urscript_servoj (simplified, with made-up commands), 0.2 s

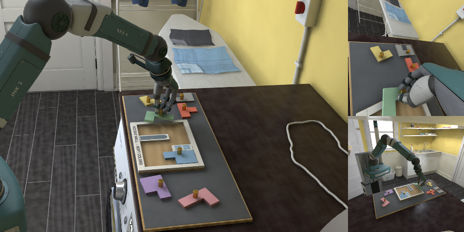R joints -11 36 87 36 3, 646 131 1105, -27 -2 -96, 95 14 -27, 7, tips 15 36 124, 24 58 125, 7 59 125. Torso joints 759. Base. Camera -24 -808 1809, 52 67 -53, 81 -58 5
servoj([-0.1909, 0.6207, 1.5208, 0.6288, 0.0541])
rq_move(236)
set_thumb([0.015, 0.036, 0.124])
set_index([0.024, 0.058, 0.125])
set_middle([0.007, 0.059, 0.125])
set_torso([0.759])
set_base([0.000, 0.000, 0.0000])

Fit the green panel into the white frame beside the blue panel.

servoj([-0.1007, 0.5275, 1.6837, 0.5008, -0.2140])
rq_move(255)
set_thumb([0.015, 0.044, 0.123])
set_index([0.023, 0.054, 0.124])
set_middle([0.006, 0.055, 0.123])
set_base([0.000, 0.000, -0.0001])
